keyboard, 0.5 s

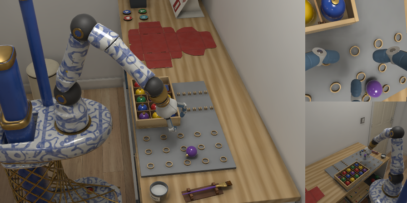R 91 1086 1220, 35 90 26, 80 -14 -58, 55, tips 0 -35 137, 31 18 137, -31 18 137. Base. Camera 1191, 0 63 78, 100 0 0

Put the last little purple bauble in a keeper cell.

> d35 f12 s93 i3 q9 l13
